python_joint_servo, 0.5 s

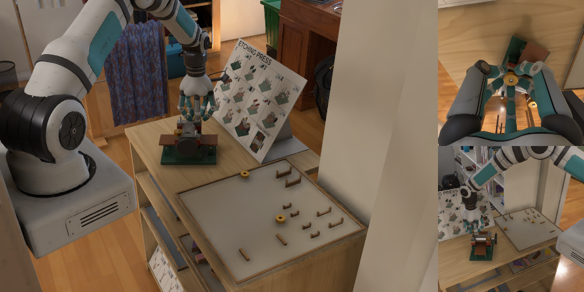R joints -29 56 76 0 49 -169, 623 312 126, -1 0 -100, -95 -30 1, 32, tips 0 -23 146, 23 -7 146, 14 19 146, -14 20 147, -22 -7 146. Torso joints 742. Base. Camera -127 -704 842, 53 64 -55, 77 -64 -1
arm.servo_j([-0.504, 0.970, 1.323, 0.000, 0.853, -2.944])
arm.gripper.move(0.032)
arm.move_thumb(0.000, -0.023, 0.146)
arm.move_index(0.023, -0.007, 0.146)
arm.move_middle(0.014, 0.019, 0.146)
arm.move_ring(-0.014, 0.020, 0.147)
arm.move_little(-0.022, -0.007, 0.146)
torso.move(0.742)
base.move(0.000, 0.000, 0.000)

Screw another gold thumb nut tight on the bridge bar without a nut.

arm.servo_j([-0.503, 0.966, 1.330, 0.004, 0.845, -2.323])
arm.gripper.move(0.009)
arm.move_thumb(0.000, -0.016, 0.146)
arm.move_index(0.016, -0.006, 0.146)
arm.move_middle(0.009, 0.013, 0.146)
arm.move_ring(-0.012, 0.016, 0.146)
arm.move_little(-0.016, -0.005, 0.146)
